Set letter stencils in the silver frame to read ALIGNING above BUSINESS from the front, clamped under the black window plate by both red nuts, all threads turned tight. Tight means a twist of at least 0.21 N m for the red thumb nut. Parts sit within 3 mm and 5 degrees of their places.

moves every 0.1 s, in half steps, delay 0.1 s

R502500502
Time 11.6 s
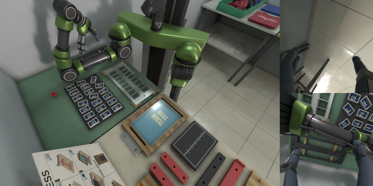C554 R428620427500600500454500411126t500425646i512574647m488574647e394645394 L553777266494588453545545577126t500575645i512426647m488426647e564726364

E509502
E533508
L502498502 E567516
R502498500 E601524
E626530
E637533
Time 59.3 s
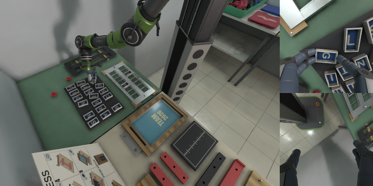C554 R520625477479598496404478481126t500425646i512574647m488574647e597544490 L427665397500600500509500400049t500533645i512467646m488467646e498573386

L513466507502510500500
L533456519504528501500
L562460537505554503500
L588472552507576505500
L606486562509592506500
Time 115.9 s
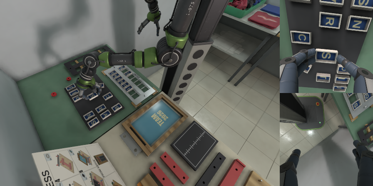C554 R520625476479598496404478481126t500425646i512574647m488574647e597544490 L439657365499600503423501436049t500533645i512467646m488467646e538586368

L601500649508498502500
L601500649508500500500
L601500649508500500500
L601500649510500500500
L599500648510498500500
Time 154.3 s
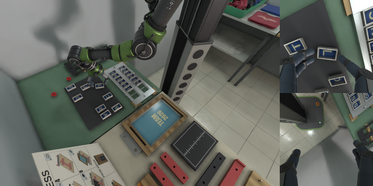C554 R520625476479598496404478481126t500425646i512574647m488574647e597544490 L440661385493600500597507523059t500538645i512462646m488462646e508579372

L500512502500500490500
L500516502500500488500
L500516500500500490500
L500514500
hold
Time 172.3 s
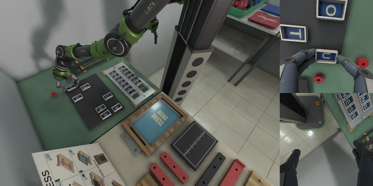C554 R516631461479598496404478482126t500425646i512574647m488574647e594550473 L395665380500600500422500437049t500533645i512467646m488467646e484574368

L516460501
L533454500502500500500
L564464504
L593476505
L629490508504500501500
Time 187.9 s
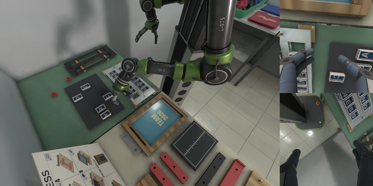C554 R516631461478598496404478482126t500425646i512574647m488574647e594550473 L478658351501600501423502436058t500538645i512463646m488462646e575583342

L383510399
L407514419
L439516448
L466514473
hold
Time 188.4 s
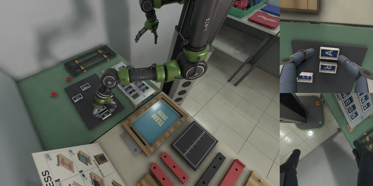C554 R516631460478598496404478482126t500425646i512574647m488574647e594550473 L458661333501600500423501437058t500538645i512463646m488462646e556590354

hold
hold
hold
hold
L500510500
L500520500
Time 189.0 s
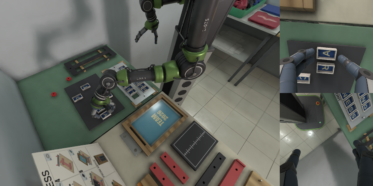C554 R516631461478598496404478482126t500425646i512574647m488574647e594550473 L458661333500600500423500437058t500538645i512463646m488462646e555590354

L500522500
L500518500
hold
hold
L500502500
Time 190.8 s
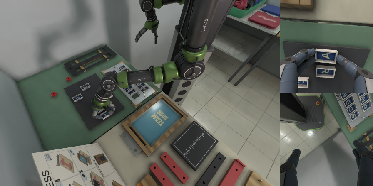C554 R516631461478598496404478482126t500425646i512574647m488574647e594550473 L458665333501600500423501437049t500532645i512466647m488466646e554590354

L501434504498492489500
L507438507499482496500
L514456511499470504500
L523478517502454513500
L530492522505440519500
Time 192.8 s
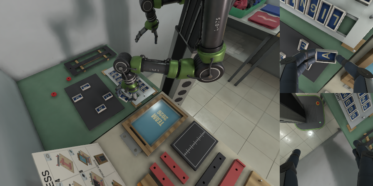C554 R516631461478598496404478482126t500425646i512574647m488574647e593550473 L486653356470595506590530469049t500532645i512466647m488466646e572585348

L545500541532402490500
L544500539531406488500
L540500536525412484500
L535500531520422481500
L527504528514434478500
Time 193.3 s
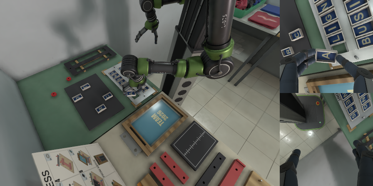C554 R516631461478598496404478482126t500425646i512574647m488574647e593550473 L494653363473596506592524531049t500532645i512466647m488466646e578582350

L521516520511448476500
L513532515506462477500
L508542510503476482500
L503544505500486488500
L502534502
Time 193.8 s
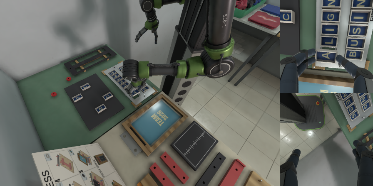C554 R516631461478598496404478482126t500425646i512574647m488574647e594550473 L499657367486599505577508564049t500532645i512466647m488466646e578583351

L500520500501498496500
hold
L498502500
hold
hold
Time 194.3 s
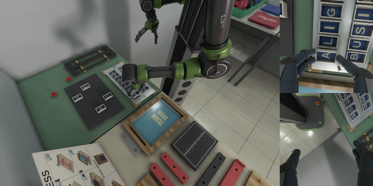C554 R516631461478598496404478482126t500425646i512574647m488574647e594550473 L499662368489599505575506566049t500532645i512466647m488466646e576584351

hold
L500508500498500500500
L500514500
L500516500
L498514500
L502508500
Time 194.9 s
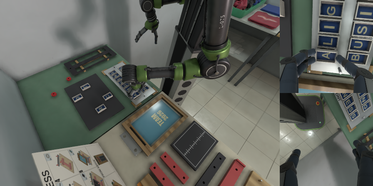C554 R516631461478598496404478482126t500425646i512574647m488574647e594550473 L500664368489599504575506565049t500532645i512466647m488466646e575584350

L506506501
L506504501497500493500
L500504502495500485500
L496504501492500480500
L494506501493500482500
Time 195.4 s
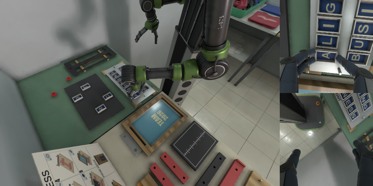C554 R516631461478598496404478482126t500425646i512574647m488574647e594550473 L500665368493600502575504565049t500532645i512466647m488466646e574584350

L496504501
hold
hold
hold
L500500500
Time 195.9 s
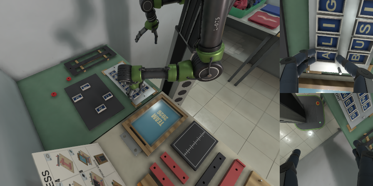C554 R516631461478598496404478482126t500425646i512574647m488574647e593550473 L500665368499600499576501566049t500532645i512466647m488466646e569586349

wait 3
Lt500492499i500507499m500507499
Lt500499500i500501500m500501500
Lt500501500i500499500m500499500
Lt500502500i500498500m500498500
Lt500503500i500497500m500497500
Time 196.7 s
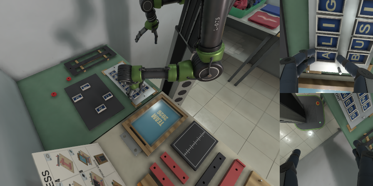C554 R516631461478598496404478482126t500425646i512574647m488574647e594550473 L500665368499600500576501565052t500534645i512465647m488465647e570586349

Li500497500m500497500
Lt500502500i500497500m500498500
hold
L498498500i500498500
L498492500
L498482500t500501500i500499500
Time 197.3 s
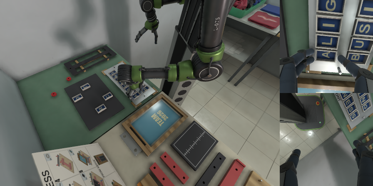C554 R516631461478598496404478482126t500425646i512574647m488574647e594550473 L500665368499600500576501565058t500537645i512462647m488462647e570586349

L498468500i500501500
L500460500t500501500
L500458500t500501500
L500464500498500502500
L500478500
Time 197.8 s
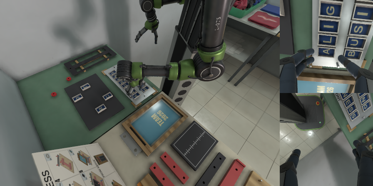C554 R516631461478598496404478482126t500425646i512574647m488574647e594550473 L500658368499600500576501565059t500538645i512462647m488462647e571586349

hold
hold
hold
L490500508500494500500t500503501i500498500m500498500
L476500520500488500500t500511501i500490500m500489500
L453500544502474500500t500519500i500481500m500481500
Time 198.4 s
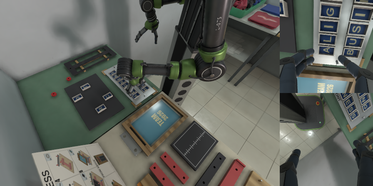C554 R516631461478598496404478482126t500425646i512574647m488574647e594550473 L500656368498600499575502566060t500539645i512462647m488462647e571585349

L429500566502462498500t500521500i500479500m500479500
L401500591502446498500
L380498610502434500500
L366498625502426500500
L361498633504422501500
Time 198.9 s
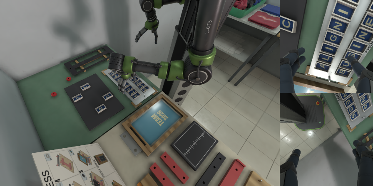C554 R516631460478598496404478482126t500425646i512574647m488574647e593550473 L482656384499600498550502587107t500562646i512439647m488439647e554590347

L358498636504422501500
L358498636504420501500
L356498636504420503500
L356498636504420503500
L357498634504420503500
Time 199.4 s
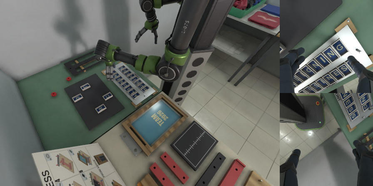C554 R516631461478598496404478482126t500425646i512574647m488574647e594550473 L456656408500600498502502600107t500563646i512439647m488438647e533592354

L357498634504422503500
L364500627504426503500
L374502619504430503500
L396512598502442502500
L418520576502454502500
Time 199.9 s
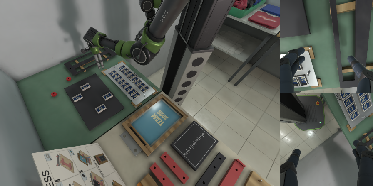C554 R516631461478598496404478482126t500425646i512574647m488574647e594550473 L426657437501600500447501585107t500563646i512438647m488438647e502582376

L449524545501472504500
L473522523501484504500
L491516506
hold
L500502498
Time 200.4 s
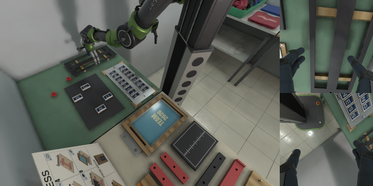C554 R516631461479598496404478482126t500425646i512574647m488574647e593550473 L417661446500600500433500574107t500563646i512438647m488438647e494575384

L500500498500500500500
hold
hold
hold
hold
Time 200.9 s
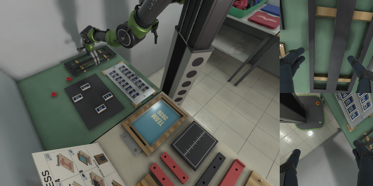C554 R516631461479598496404478482126t500425646i512574647m488574647e594550473 L417662446500600500433500574107t500563646i512438647m488438647e494575384

hold
L503498496
hold
L503498496
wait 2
L498510498
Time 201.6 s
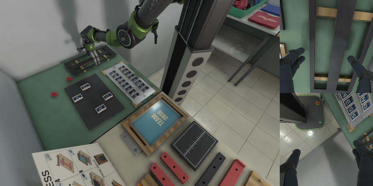C554 R516631461479598496404478482126t500425646i512574647m488574647e594550473 L417661445500600500433500574107t500563646i512438647m488438647e494575384

L496522497
L496526497
L498520498
hold
L500504498
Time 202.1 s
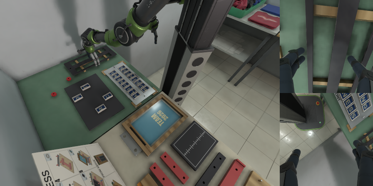C554 R516631461479598496404478482126t500425646i512574647m488574647e593550473 L416665445500600500433500574107t500563646i512438647m488438647e492573385

hold
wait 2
Lt500497500i500503500m500504500
Lt500489500i500511500m500511500
Li500511500m500511500
Li500504500m500504500
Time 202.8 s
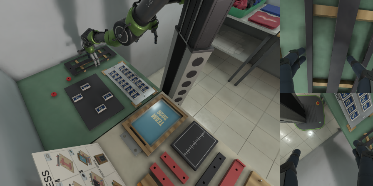C554 R516631461479598496404478482126t500425646i512574647m488574647e594550473 L416666445500600500433500574099t500559646i512442647m488443647e491573386

Lt500495501i500503501m500504501
Lt500484501i500512501m500513501
Lt500473499i500521500m500521500
Lm500521500
Lt500472497i500523499m500524499
hold
L502498498
L502492498
L502484498
L502474498
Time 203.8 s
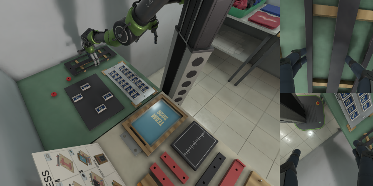C554 R516631461479598496404478482126t500425646i512574647m488574647e594550473 L417666445500600500433500574090t500554645i512447647m488447647e491573386

L502464498500502500500
L512462490500508500500
L522458482500516500500
L539468467502528500500
L558478454502540500500
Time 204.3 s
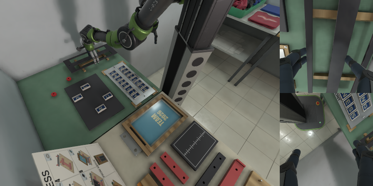C554 R516631461479598496404478482126t500425646i512574647m488574647e594550473 L418659444500600499437501578090t500553645i512447647m488447647e495576383

L577488439502552500500
L589492429502562500500
L596496420502568500500
L601496419502572500500
L603498418500574500500
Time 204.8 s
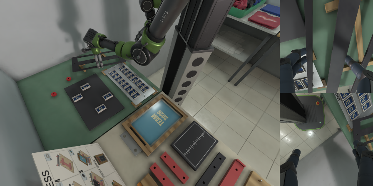C554 R516631461479598496404478482126t500425646i512574647m488574647e593550473 L434657431500600500471500596090t500553645i512447647m488447647e509586370

L605498418500574500500
L603498418500574498500
L603498418500572498500
L603498418500572498500
L603498418500572498500
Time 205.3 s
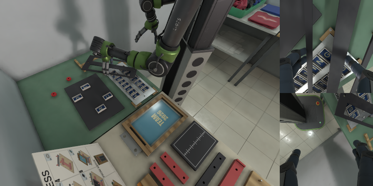C554 R516631461479598496404478482126t500425646i512574647m488574647e593550473 L455657414499600500522500597090t500553645i512447647m488447647e526591358

L601500417500572498500
L596500420500570498500
L586500431500562498500
L572502442498552498500
L553506457498536498500
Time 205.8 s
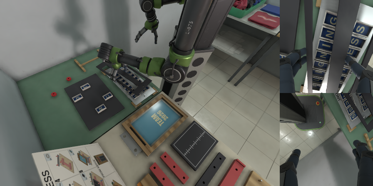C554 R516631461478598496404478482126t500425646i512574647m488574647e593550473 L474657399499600501565500576090t500553645i512447647m488447647e540592351

L536512470498524498500
L519512485
L509512494
L502508498500502498500
hold
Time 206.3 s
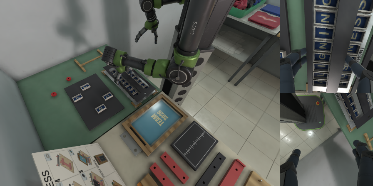C554 R516631461478598496404478482126t500425646i512574647m488574647e594550473 L480660394500600501575500566090t500553645i512447647m488447647e545591348

hold
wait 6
L498498500500500498500
L498500502498500498500
L498502502
L500506502498500498500
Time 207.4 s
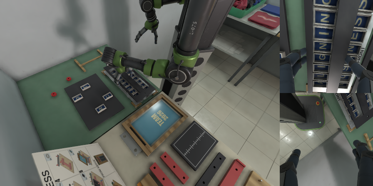C554 R516631461478598496404478482126t500425646i512574647m488574647e594550473 L480660394501600500575499566090t500553645i512447647m488447647e545591349

L500506500
L500508500
L500510500
L500512500500500500500
L500510500
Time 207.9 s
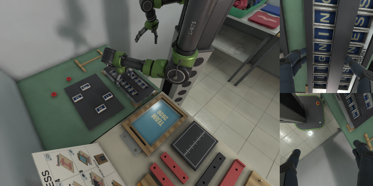C554 R516631461478598496404478482126t500425646i512574647m488574647e594550473 L480663394502600499575499566090t500553645i512447647m488447647e543592349

L500508500
L500506500
hold
hold
hold
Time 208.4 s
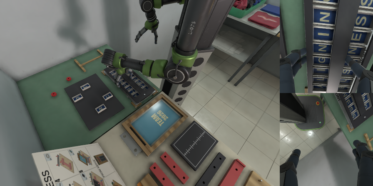C554 R516631461478598496404478482126t500425646i512574647m488574647e593550473 L480664394502600500575499566090t500553645i512447647m488447647e543592349

L500498500500500500500
R500500500
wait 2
L500500500t500483500i500513500m500514500
Lt500497500i500502500m500502500
Lt500501500i500499500m500499500
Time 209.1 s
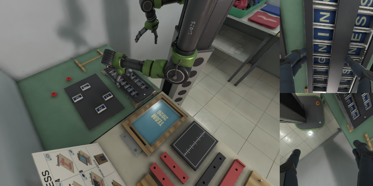C554 R516631461478598496404478482126t500425646i512574647m488574647e594550473 L480664394502600500575498566091t500554645i512446647m488446647e543592349

Lt500503500i500498500m500498500
Lt500504500i500497500m500497500
Lt500508500i500494500m500494500
Lt500507500i500494500m500494500
Li500496500m500496500
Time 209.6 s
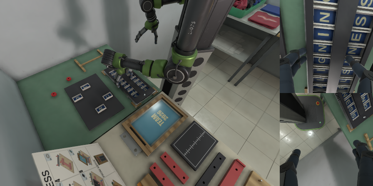C554 R516631461478598496404478482126t500425646i512574647m488574647e594550473 L480664394502600500575498566100t500559645i512442647m488442647e543592349

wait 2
L500498500
L500494498
L502484498498500502500
L502470498
L500458500
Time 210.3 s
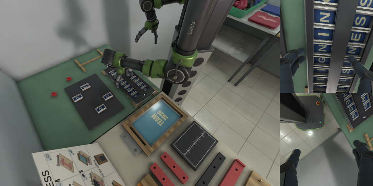C554 R516631461478598496404478482126t500425646i512574647m488574647e594550473 L480663394502600500575499566108t500563645i512438647m488438647e543592349

L500456500
L500464500
L500478498
hold
hold
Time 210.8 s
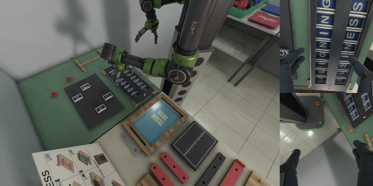C554 R516631461478598496404478482126t500425646i512574647m488574647e594550473 L480656394501600499575500566108t500563645i512438647m488438647e545591349

hold
L488488500500494500500t500496501i500502500m500502500
L471476503500488500500t500488501i500510500m500510500
L440464505500474500500t500487500i500511500m500511500
L411460508500462500500t500489500i500511500m500511500
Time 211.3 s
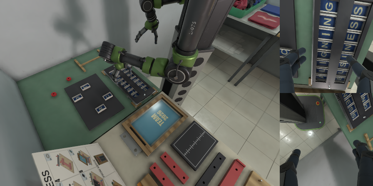C554 R516631461478598496404478482126t500425646i512574647m488574647e594550473 L478653394501600499573500569095t500556646i512444647m488444647e544592349

L376468509500448500500t500489500i500511500m500511500
L350482508500438502500t500488500i500511500m500512500
L333492509500430502500t500489500i500511500m500512500
L327498510500426502500t500488500i500512500m500512500
L327498510500426502500t500495500i500512500m500511500
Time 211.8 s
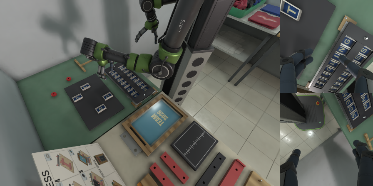C554 R516631461478598496404478482126t500425646i512574647m488574647e594550473 L447649397502600499536500593057t500537646i512462647m488463647e523591356

L325498510501426504500t500495500i500505500m500505500
L327498510501426504500t500498500i500501500m500501500
L325498510501424504500t500492498i500504499m500505499
L327498510499424504500t500499500i500501500m500501500
L329498511499426504500t500493499i500506499m500506499
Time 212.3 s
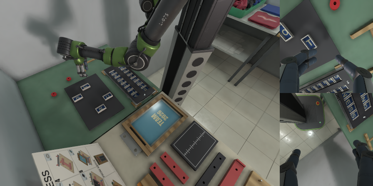C554 R516631461478598496404478482126t500425646i512574647m488574647e594550473 L412649399501600500484500599042t500529645i512470647m488471646e497582361

L346498510499434504500t500501500i500501500m500500501
L368498508499444504500t500502500m500499500
L403498506499458504500m500498500
L436498504499470504500
L467498502
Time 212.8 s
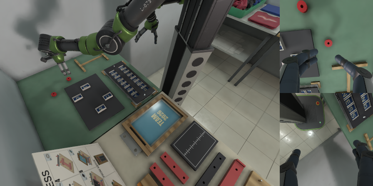C554 R516631461479598496404478482126t500425646i512574647m488574647e594550473 L387649400501600500450501587043t500530645i512471646m488471647e478569366

L488498500502492502500
hold
hold
hold
hold
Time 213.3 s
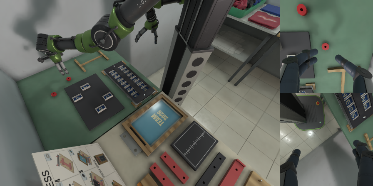C554 R516631461479598496404478482126t500425646i512574647m488574647e594550473 L384648400500600501446500584043t500531645i512471646m488470647e474566367

R502510498e500510502 L502508500e500508502
R502526498e500526502 L502526500e498524502
R502546498e500544500 L502544500e498540502
R502558500e498554500 L502558498e496548501
R502562500e498556500 L502562498e496550501
R502556500e500554500 L502556498e498552502
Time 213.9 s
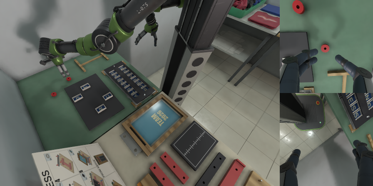C554 R516637461479598496404478482126t500425646i512574647m488574647e593556473 L384655401500600501446499584043t500531645i512471646m488470647e473571367

R502540498e502548500 L500540498e504556499
hold
hold
hold
hold
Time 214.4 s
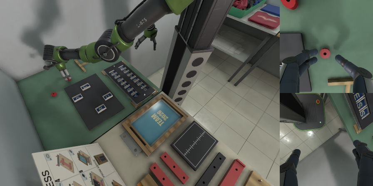C554 R516645461478598496404478482126t500425646i512574647m488574647e594564473 L384662400500600501446499584043t500531645i512471646m488470647e474580367

hold
hold
L500512498498500500500
L501522496
L501526496
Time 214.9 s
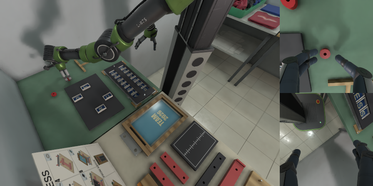C554 R516645461479598496404478482126t500425646i512574647m488574647e593564473 L384663400500600500446500584043t500531645i512471646m488470647e473579367

L501520496
L502512498
hold
hold
hold
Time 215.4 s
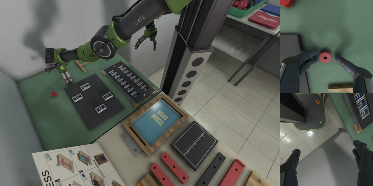C554 R516645461479598496404478482126t500425646i512574647m488574647e593564474 L384667400500600500446500584043t500531645i512471646m488470647e470576367

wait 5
Lt500492500i500508500m500508500
Lt500489500i500512500m500512500
Lt500489500i500512500m500512500
Lt500499500i500501500m500501500
Lt500496499i500503499m500503499
